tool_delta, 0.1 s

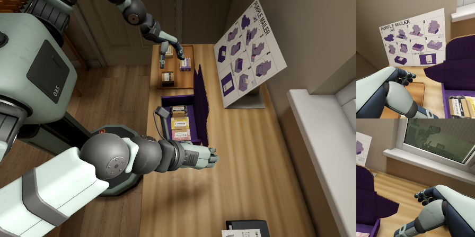R 53 461 159, 12 88 47, 96 2 -29, 74, tips 12 -3 105, 18 84 106, 3 84 105, -11 84 102. L -21 469 495, 14 89 -42, -76 -18 -63, 81, tips 13 9 104, 18 -88 105, 3 -89 105, -11 -89 102. Base. Camera 1476, 0 88 48, 100 0 0

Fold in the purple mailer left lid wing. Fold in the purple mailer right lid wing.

R516507497502505518494t500499499i500500499m500499500r500500500 L506489484498509488500t500499500i500501500m500501500r500502500 B500500500
